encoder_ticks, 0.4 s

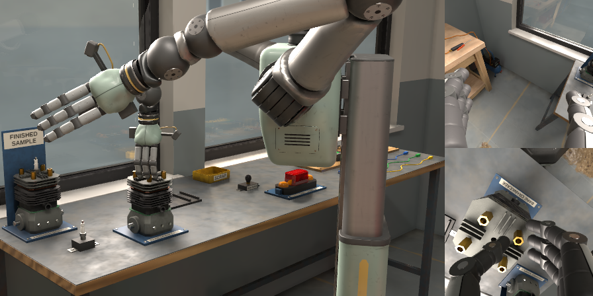R joints 115 36 -121 112 -68 12 71, 497 -193 205, 0 0 -100, -5 100 0, 23, tips 0 -21 145, 23 18 147, 0 19 147, -23 18 146. L joints 42 139 -42 141 -12 -1 -146, 471 420 469, 86 -7 -50, -8 -100 0, 126, tips 0 76 145, 23 -74 147, 0 -74 147, -23 -74 147. Torso joints 768. Base. Camera -1 1462 661, 16 -96 -22, -99 -17 1
3357,2453,669,3326,1274,2187,2853,23,0,-21,145,23,18,147,0,19,147,-23,18,146,2524,3626,1568,3658,1911,2041,386,126,0,76,145,23,-74,147,0,-74,147,-23,-74,147,768,0,0,2048

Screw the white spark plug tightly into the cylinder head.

3395,2439,676,3346,1304,2134,2775,23,0,-22,145,23,18,147,0,20,146,-23,19,146,2524,3625,1567,3657,1912,2040,386,126,0,76,145,23,-74,147,0,-74,147,-23,-74,147,768,0,0,2048
